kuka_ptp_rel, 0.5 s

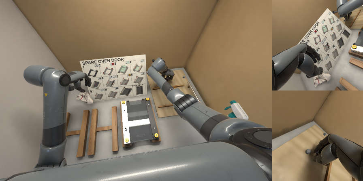R joints 38 13 -18 45 -12 -84 101, 657 -337 5, 0 0 -100, 14 -99 0, 9, tips 17 34 124, 25 60 125, 6 59 125, -13 40 67. L joints 6 16 -3 130 27 -96 -4, 501 219 198, 0 0 -100, -90 43 0, 25, tips 17 -26 123, 25 -68 124, 6 -68 124, -13 -41 67. Torso joints 744. Base. Camera 122 -10 658, 57 -8 -82, -14 -99 0

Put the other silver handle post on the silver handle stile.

R: GRIP(0.0)
R: SET_thumb({thumb_x 0.7, thumb_y 6.9, thumb_z -1.7})
R: SET_index({index_x -0.3, index_y -2.9, index_z -0.6})
R: SET_middle({middle_x 0.0, middle_y -1.7, middle_z -0.7})
R: SET_ring({ring_x 0.0, ring_y -0.1, ring_z -2.8})
L: GRIP(25.8)
